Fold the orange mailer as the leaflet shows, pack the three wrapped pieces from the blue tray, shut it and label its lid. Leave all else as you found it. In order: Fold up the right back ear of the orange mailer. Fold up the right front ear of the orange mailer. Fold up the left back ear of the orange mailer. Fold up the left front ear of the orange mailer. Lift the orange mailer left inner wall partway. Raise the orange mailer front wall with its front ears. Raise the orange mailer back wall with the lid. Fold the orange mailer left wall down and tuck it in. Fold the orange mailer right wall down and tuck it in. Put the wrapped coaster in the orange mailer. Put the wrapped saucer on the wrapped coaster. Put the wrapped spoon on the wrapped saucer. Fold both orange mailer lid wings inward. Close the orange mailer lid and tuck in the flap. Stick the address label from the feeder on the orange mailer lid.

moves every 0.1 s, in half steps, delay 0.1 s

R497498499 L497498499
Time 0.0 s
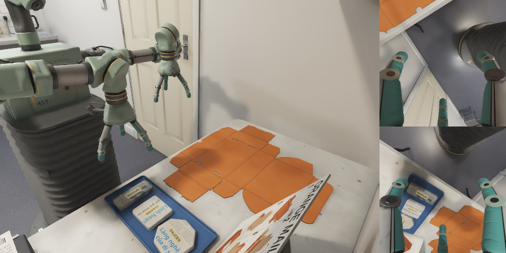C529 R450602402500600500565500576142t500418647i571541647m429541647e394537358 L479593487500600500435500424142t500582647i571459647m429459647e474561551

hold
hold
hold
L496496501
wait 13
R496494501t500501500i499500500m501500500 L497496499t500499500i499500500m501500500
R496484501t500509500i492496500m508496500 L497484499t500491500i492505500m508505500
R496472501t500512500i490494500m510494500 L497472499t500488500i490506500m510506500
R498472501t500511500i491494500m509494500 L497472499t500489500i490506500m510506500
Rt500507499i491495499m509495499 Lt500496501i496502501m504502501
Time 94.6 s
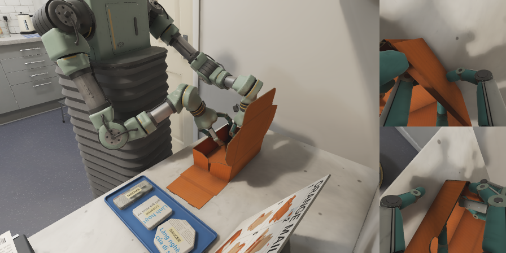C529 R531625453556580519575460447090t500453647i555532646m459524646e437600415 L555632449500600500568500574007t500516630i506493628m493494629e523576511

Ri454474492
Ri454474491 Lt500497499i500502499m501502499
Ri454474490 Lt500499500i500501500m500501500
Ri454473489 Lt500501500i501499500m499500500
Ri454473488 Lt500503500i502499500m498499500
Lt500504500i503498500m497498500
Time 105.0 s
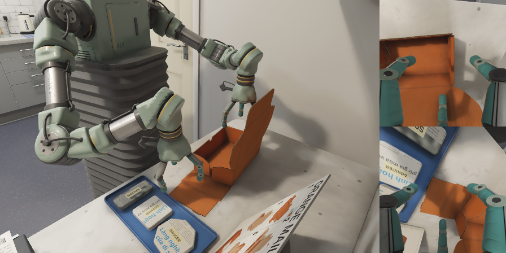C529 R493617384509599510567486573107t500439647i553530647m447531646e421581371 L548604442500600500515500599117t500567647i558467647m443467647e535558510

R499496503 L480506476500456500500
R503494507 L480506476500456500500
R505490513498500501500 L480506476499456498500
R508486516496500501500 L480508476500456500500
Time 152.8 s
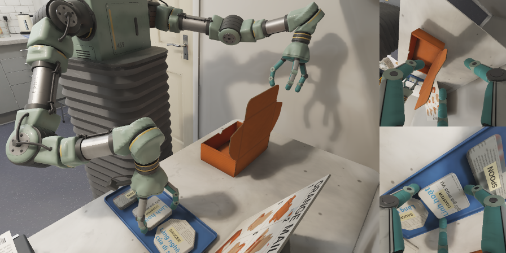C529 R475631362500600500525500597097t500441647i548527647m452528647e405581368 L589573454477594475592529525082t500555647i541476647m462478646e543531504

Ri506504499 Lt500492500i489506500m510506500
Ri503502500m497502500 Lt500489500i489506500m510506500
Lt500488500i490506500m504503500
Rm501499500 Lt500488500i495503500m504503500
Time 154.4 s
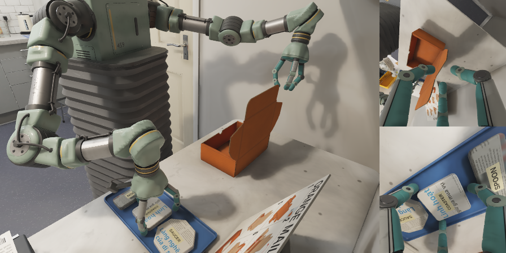C529 R475631362500600500525500597104t500441647i553531647m448530647e405581369 L588573454477594475592529525037t500526646i523487647m477487647e543532505

Rt500500499i490494500m510494500
Rt500495500i499500500m501499500
Rt500501500i495497500m506496500
Rt500509500i490495499m510494499
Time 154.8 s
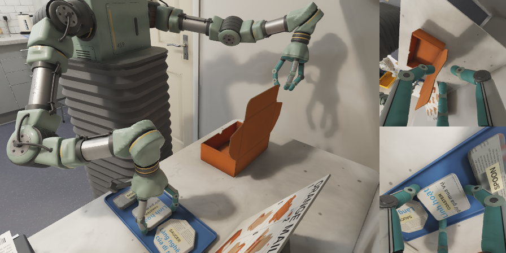C529 R475631362500600500525500597096t500441647i547527647m453527647e405581369 L588573454477594475592529525037t500526646i523487647m477487647e543532505

Rt500511500i485492499m515491499
hold
Rt500509500
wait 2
R499488503
R499468503e508490488
R501438504e511472474
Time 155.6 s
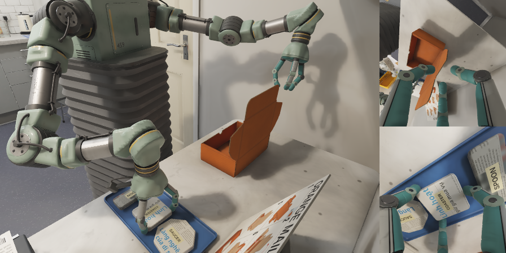C529 R475631362500600500525500597092t500443647i545526647m454526647e405581369 L588573454477594475592529525037t500526646i523487647m477487647e543532505

R506406510e519450454
R520390531500504500500e536438448
R545402566500510500500e568444459
R569428600500516500500e598462481
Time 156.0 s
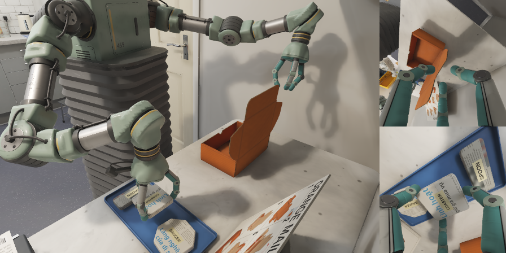C529 R477618364501600500526500597091t500443647i544525647m455526647e407575363 L588573454477594475592529525037t500526646i523487647m477487647e543532505

R586452628501522502500e624478504
R596468639501524502500e637486522
R602476643500524500500e646490538
R608480641500522500500e649492552
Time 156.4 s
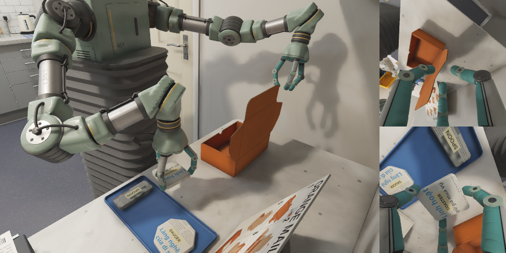C529 R490611382500600500536500593091t500443647i544525647m455526647e422570361 L589573454477594475592529525037t500526646i523487647m477487647e543532505

R615484636500518500500e649494569
R621488631500516500500e648494584
R626490625500514500500e642496602
R629494622499514498500
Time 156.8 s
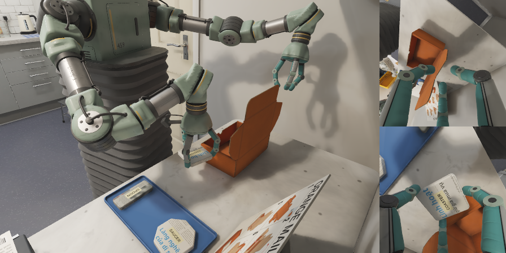C529 R508609403499600500545500589091t500443647i544525647m455526647e445569370 L589573454477594475592529525037t500526646i523487647m477487647e543532505

R630494619499512498500
R632494619499512498500i489493499m513491499
R632494619501510497500e614480651
R619500608501510497500e597480651
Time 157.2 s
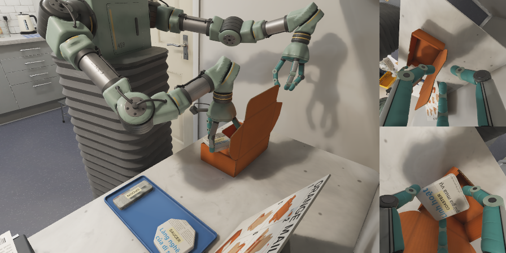C529 R529609420499600500551501586091t500442647i544525647m455526647e466567387 L589573454477594475592529525037t500526646i523487647m477487647e543532506

R593514586501508497500e569486630
R562522560
R531520531
hold
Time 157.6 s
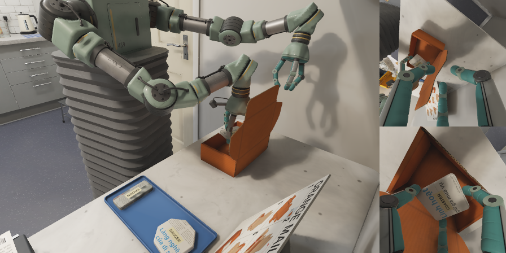C529 R544611434499600500555500584091t500442647i545525647m455526647e478564408 L589573455477594475592530525037t500526646i523487647m477487647e543532506

hold
R498498501
Ri489494499m512490499
hold
